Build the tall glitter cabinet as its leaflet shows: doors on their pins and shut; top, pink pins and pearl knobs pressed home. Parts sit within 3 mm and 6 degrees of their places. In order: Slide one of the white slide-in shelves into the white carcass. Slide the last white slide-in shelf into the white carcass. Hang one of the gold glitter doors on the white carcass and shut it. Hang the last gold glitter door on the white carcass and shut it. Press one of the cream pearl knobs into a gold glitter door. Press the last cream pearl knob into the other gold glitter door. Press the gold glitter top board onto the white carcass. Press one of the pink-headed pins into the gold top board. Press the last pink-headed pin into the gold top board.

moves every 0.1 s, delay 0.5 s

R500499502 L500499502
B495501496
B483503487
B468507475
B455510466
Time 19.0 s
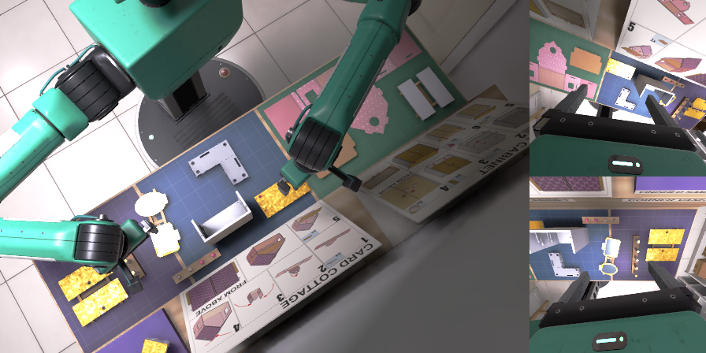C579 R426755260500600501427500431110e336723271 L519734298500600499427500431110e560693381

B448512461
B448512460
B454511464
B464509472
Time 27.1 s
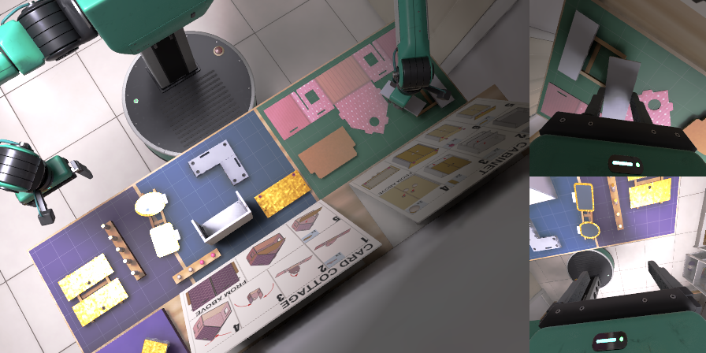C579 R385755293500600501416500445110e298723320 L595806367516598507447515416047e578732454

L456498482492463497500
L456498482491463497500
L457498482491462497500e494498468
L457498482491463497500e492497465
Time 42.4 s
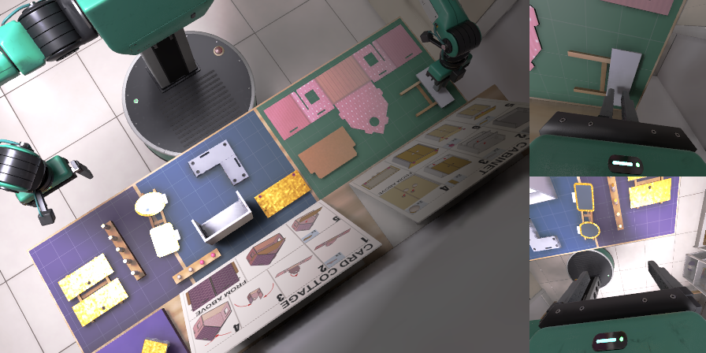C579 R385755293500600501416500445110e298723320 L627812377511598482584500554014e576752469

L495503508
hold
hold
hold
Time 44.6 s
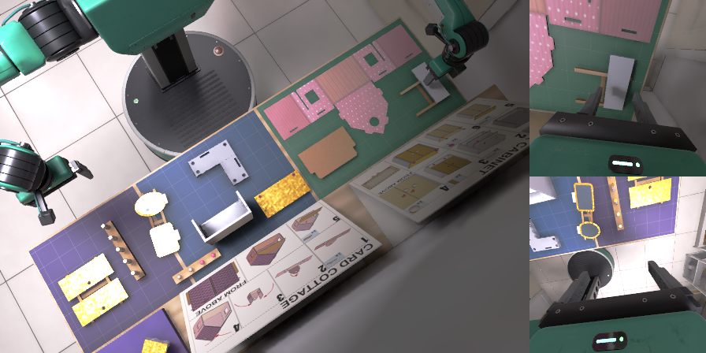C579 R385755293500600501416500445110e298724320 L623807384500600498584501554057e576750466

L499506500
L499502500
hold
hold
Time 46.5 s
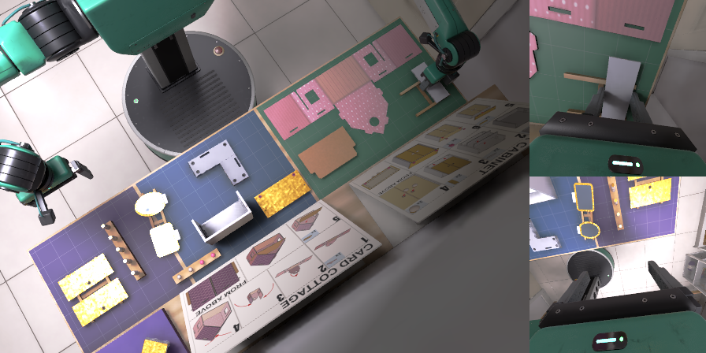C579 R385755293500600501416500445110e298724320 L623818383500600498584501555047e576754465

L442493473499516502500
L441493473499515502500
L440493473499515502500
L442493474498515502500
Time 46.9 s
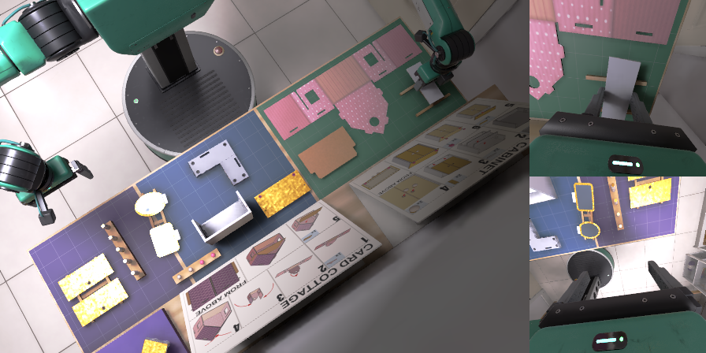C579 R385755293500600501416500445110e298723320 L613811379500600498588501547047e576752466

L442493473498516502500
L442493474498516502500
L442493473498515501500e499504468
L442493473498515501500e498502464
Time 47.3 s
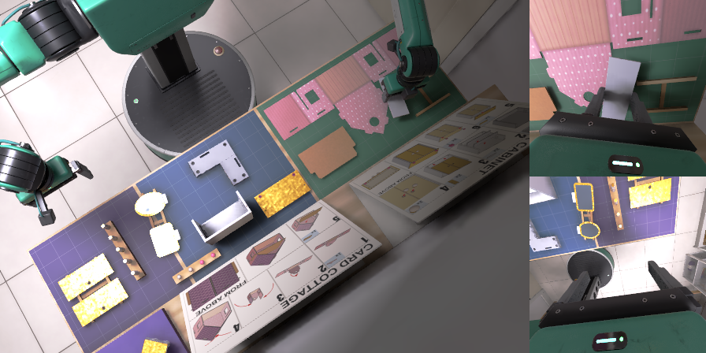C579 R385755293500600501416500445110e298723320 L589808368498600497597503526047e576752463

L442493473498515501500
L443494473497515502500
L443493472497515502500
L443493473497515501500
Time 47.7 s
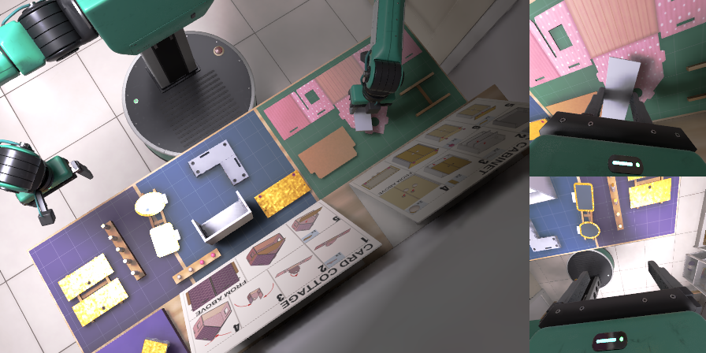C579 R385755293500600501416500445110e298723320 L567805358495600495600505506047e577754454

L442493473497515501500
L443493472497516501500
L443493471497516501500
L444493472497515501500e479499453
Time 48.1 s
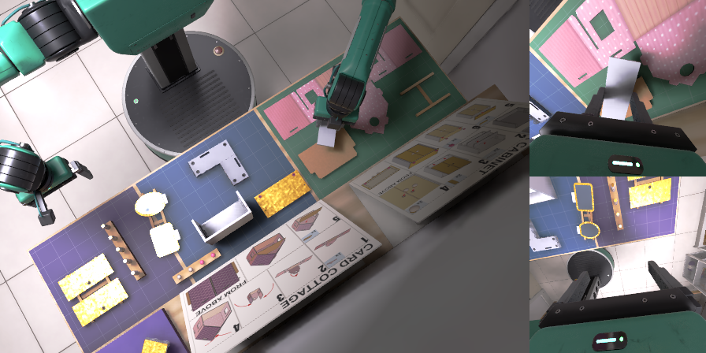C579 R385755293500600501416500445110e298723320 L539803344492599493598507480047e575756438

L445493472497515501500
L444493471497515501500
L444494470496515501500
L446494470496515500500
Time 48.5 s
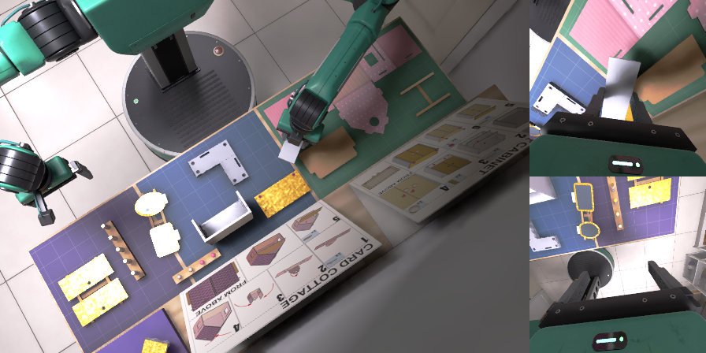C579 R385755293500600501416500445110e298723320 L518800334490599492592506461047e570758419

L446493469496515500500
L448493465496515501500
L453494463496514501500
L466496465496511500500
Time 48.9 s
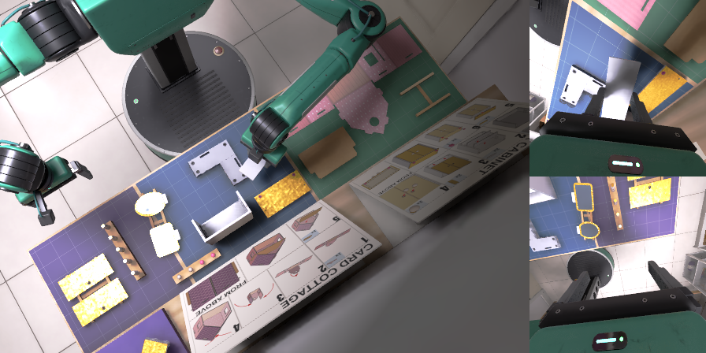C579 R385755293500600501416500445110e298723320 L491797320487599491579505439047e559757398

L481497470497508500500
L494498481
L502499491
L504499497499500500500
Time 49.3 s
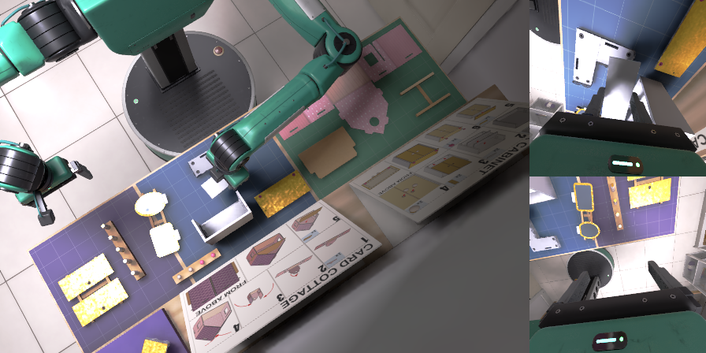C579 R385755293500600501416500445110e298723320 L468795305484598490563502423047e543756379

hold
hold
hold
hold
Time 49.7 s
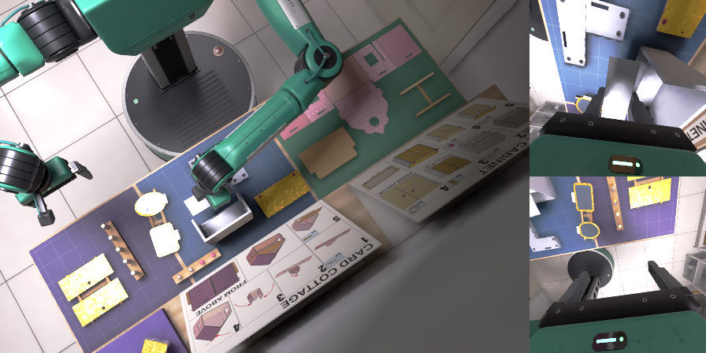C579 R385755293500600501416500445110e299723320 L460794294483598488556500417047e531754370

hold
hold
hold
hold
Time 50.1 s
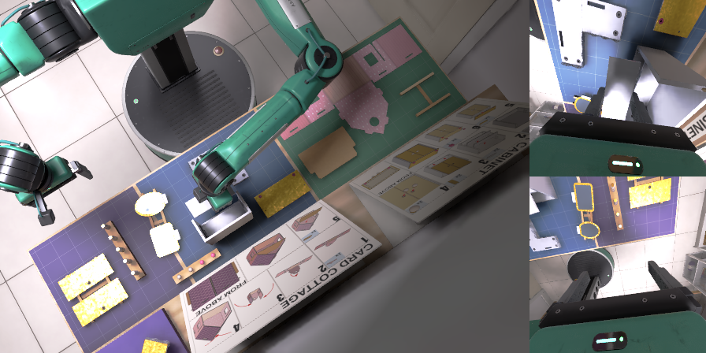C579 R385755293500600501416500445110e298723320 L461794293483598488555499417047e531754370

L501499502
L501499503
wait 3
L503498498500501501500
L505498495501501500500
L504498496504501494500
L502499498507500488500
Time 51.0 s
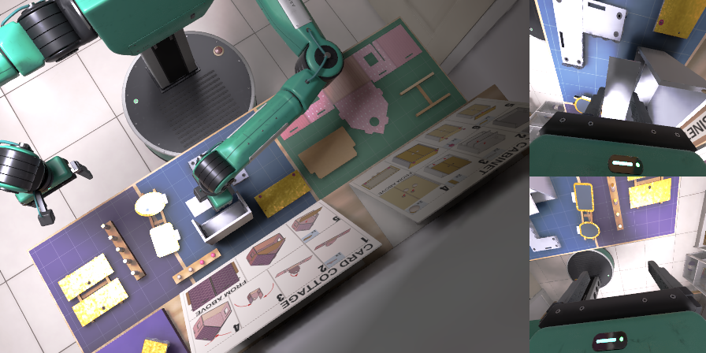C579 R385755293500600501416500445110e298723320 L461794293483598488555499417047e531754370

L502498499508500488500
L502498499506500491500
L503498499503500495500
L504499498
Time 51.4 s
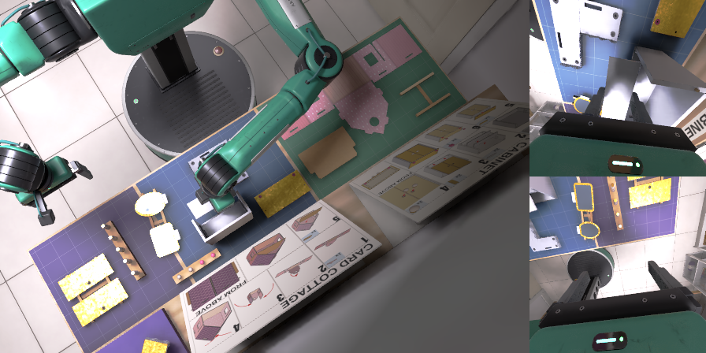C579 R385755293500600501416500445110e298723320 L463794292483598490555500416047e531753370

L504500497
L504500496
L503500497
L502499498
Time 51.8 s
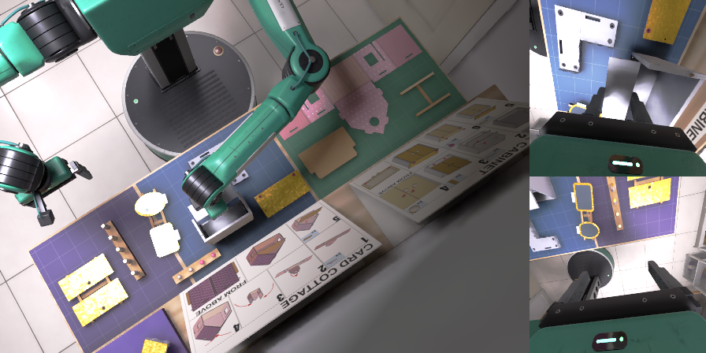C579 R384755293500600501416500445110e298723320 L463794291499600499554500416047e523748364

hold
hold
hold
hold
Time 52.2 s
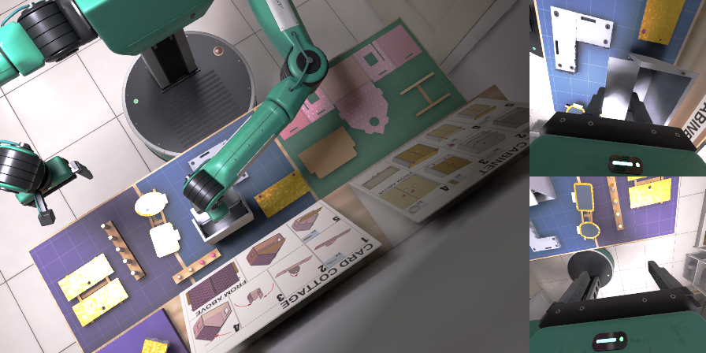C579 R385755293500600501416500445110e299723320 L465794289499600500554500416047e521747364

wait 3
L501501500500501500500
L502502499500503499500
L502501499
L502500499
L504500497500500500500
L505500495
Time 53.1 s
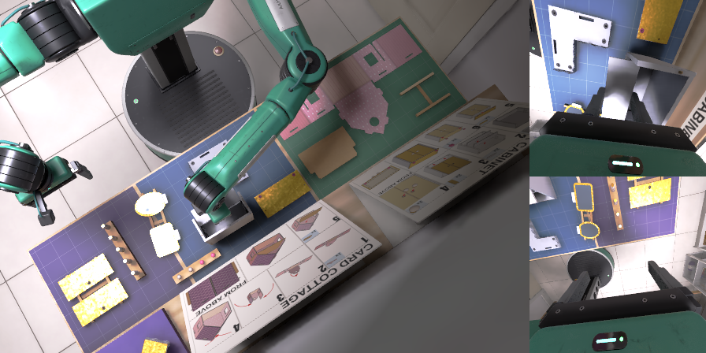C579 R385755293500600501416500445110e298723320 L465794288499600500555500416047e521747363

L505499494
L504499494
L504499495
hold
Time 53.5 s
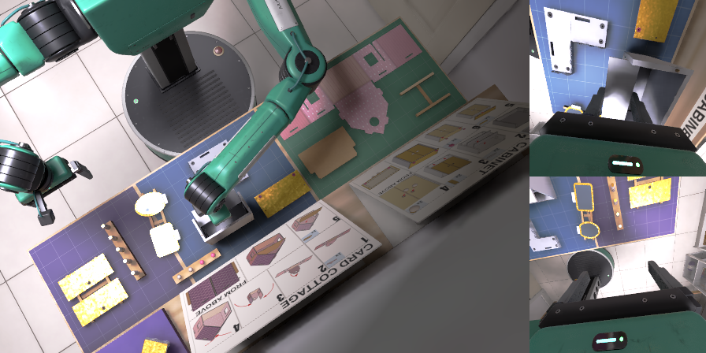C579 R385755293500600501416500445110e298723320 L466795287500600499552500415047e521747363

L501499500
hold
hold
hold
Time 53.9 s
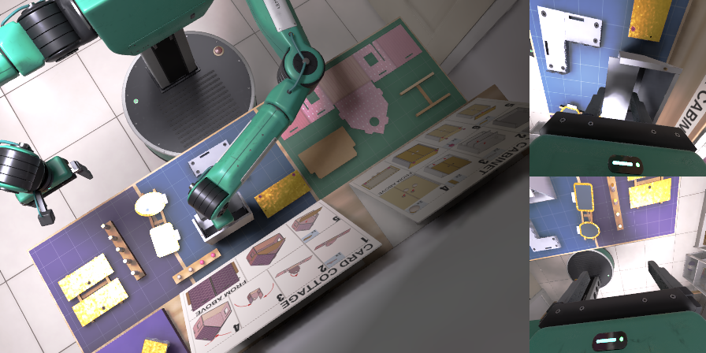C579 R385755293500600501416500445110e299723320 L468795284500600500552500415047e519746363

hold
L501499502500500500510
L501499502500500500507
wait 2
L500498501496500498500
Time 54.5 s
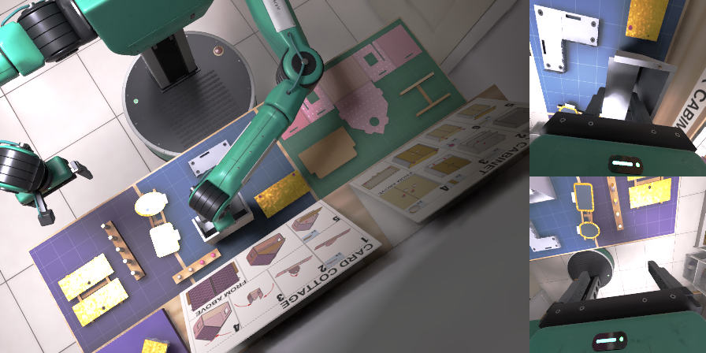C579 R385755293500600501416500445110e298723320 L468795283500600499552500415047e519746362

L500497501489500494500
L501495502483500490500
L501494503481500489500
L500494502484500491500
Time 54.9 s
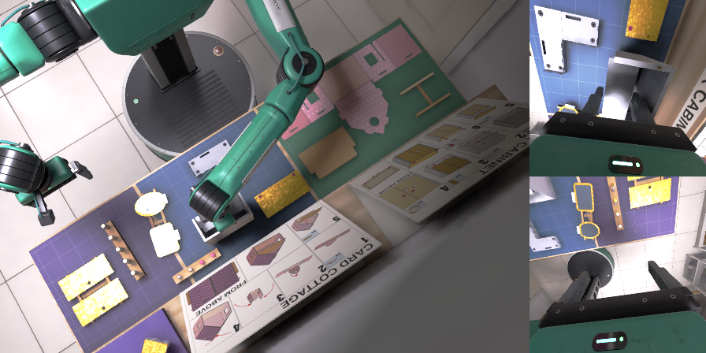C579 R385755293500600501416500445110e298723320 L468795283500600500552500415054e519746362

L500497502490500494500
L500498501496499497482
hold
L500499501500500500500
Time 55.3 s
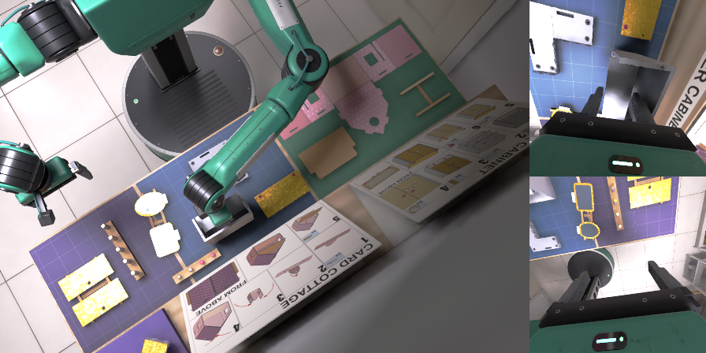C579 R385755293500600501416500445110e298723320 L468794283508599486552484416054e523744364

hold
L502499499
L505500495
L506500493
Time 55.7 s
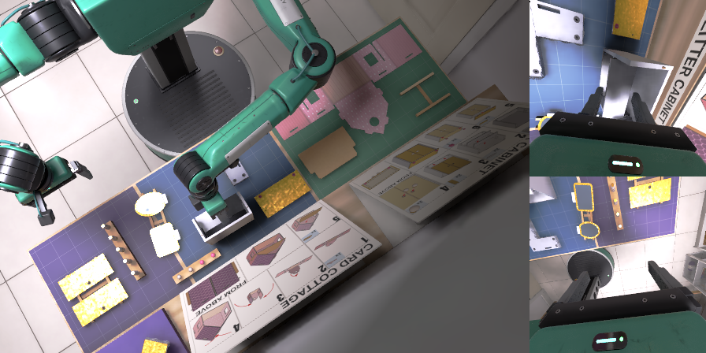C579 R385755293500600501416500445110e298723320 L468793284517594470550466420050e526742365

L504500494
L503499497
hold
hold
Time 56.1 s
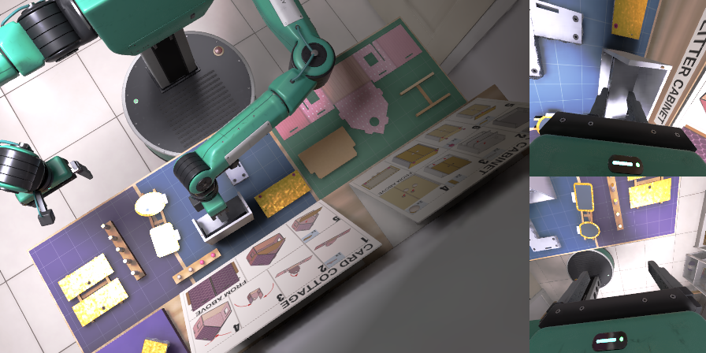C579 R385755293500600501416500445110e298723320 L469793283517594470550466420036e526742365

hold
L493496513
L485493526
L480491534
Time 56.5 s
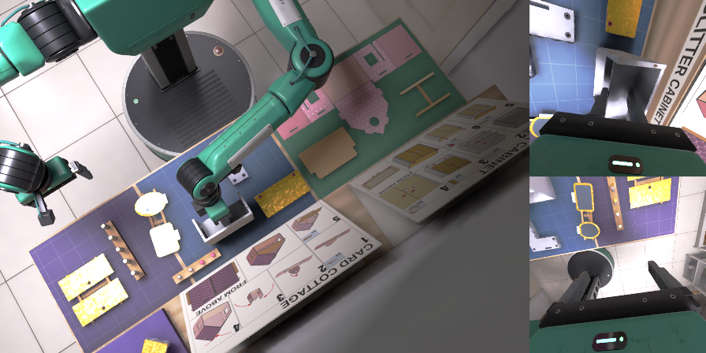C579 R385755293500600501416500445110e298723320 L470793280517594470549466420036e525742365

L478487536
L483471528500500500500
L491456517e498482499
L497456508
L500467504
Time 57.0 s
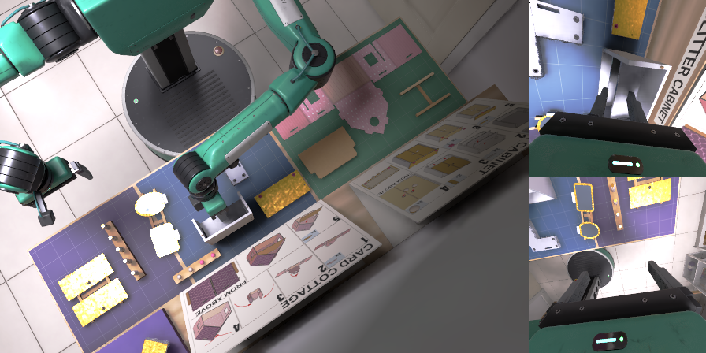C579 R385755293500600501416500445110e298723320 L467792285517594470550466420036e526742366

L501481501
hold
hold
hold
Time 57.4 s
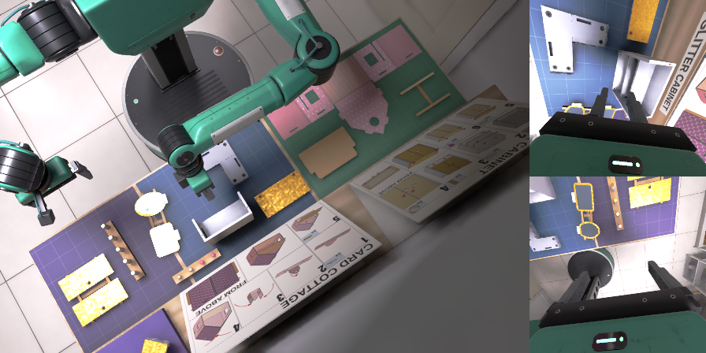C579 R385755293500600501416500445110e298723320 L461783296518594470549465420036e527736366

hold
hold
B499494500
B499483499
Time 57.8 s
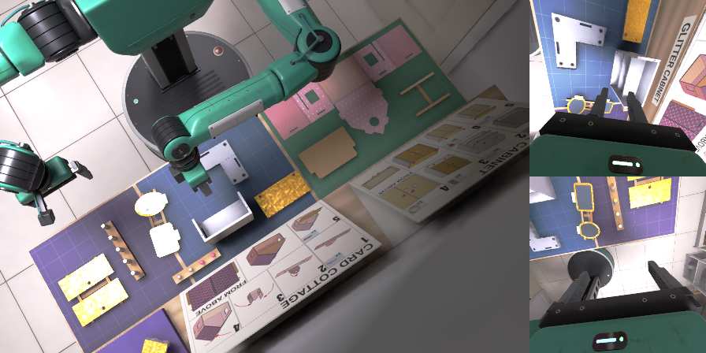C579 R385755293500600501416500445110e299723320 L460772297517594470549465420036e527732366

B498469498
B497458498
B496450498
B496443497
B496439496
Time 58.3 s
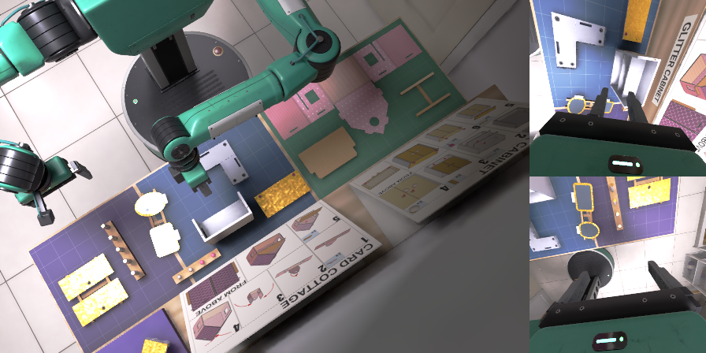C579 R384755293499600501416500445110e298723320 L460772297517594470550466420036e526732366

L501499502 B496438496
B496440497
B496444497
B496451497
